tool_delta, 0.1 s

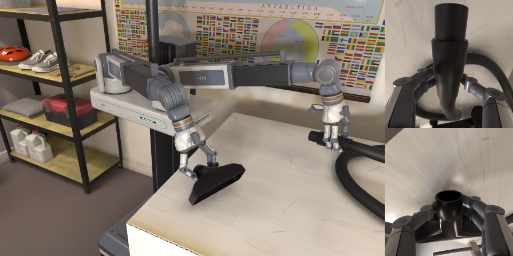R 38 503 692, 36 90 -23, 78 -16 60, 37, tips 0 -26 144, 12 27 146, -12 27 146. L 485 459 807, 34 94 -9, 72 -20 66, 38, tips 0 27 144, 12 -28 146, -12 -29 147. Camera 558, 1 45 89, 100 -1 0

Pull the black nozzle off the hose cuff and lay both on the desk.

R508497514504503495485t500537481i500468488m500469488 L503502520502496513485t500462480i500533487m500533487
